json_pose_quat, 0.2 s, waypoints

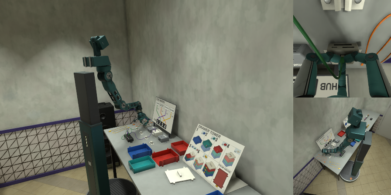R 518 -3 30, 40 -13 -91, 72 66 22, 3, tips 0 -12 136, 11 7 135, -4 2 130. Base. Camera -838 -1585 825, 64 73 -23, 74 -67 -6
{"arm": {"position": [0.518, -0.003, 0.030], "rotation": [0.212, 0.412, 0.886, 0.023], "gripper": 0.003, "thumb": [0.000, -0.012, 0.136], "index": [0.011, 0.007, 0.135], "middle": [-0.004, 0.002, 0.130]}, "base": [0.000, 0.000, 0.000]}

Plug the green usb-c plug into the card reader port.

{"arm": {"position": [0.518, -0.004, 0.027], "rotation": [0.214, 0.412, 0.885, 0.021], "gripper": 0.000, "thumb": [0.000, -0.005, 0.132], "index": [0.000, 0.006, 0.131], "middle": [0.002, -0.001, 0.125]}, "base": [0.000, 0.000, -0.001]}
